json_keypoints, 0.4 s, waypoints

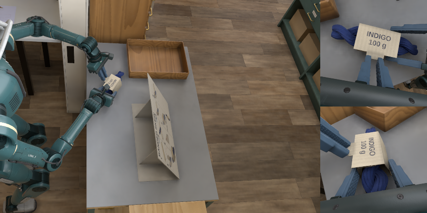R 540 139 29, 51 70 -50, 81 -58 1, 60. L 524 204 64, 34 -26 -90, -61 -79 0, 13. Base. Camera 291 -816 1448, 29 48 -83, 95 -24 19
{"right": {"points": [478.8, 55.0, 89.2, 507.0, 162.4, 28.5, 572.4, 115.8, 29.5]}, "left": {"points": [483.0, 235.4, 172.5, 513.7, 191.5, 63.8, 533.7, 217.5, 63.9]}, "base": [0.0, 0.0, 0.000]}

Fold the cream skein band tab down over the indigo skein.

{"right": {"points": [478.8, 55.0, 89.2, 510.4, 160.0, 28.7, 569.2, 118.0, 29.5]}, "left": {"points": [479.9, 239.0, 158.6, 514.3, 192.0, 52.4, 534.4, 218.0, 52.5]}}
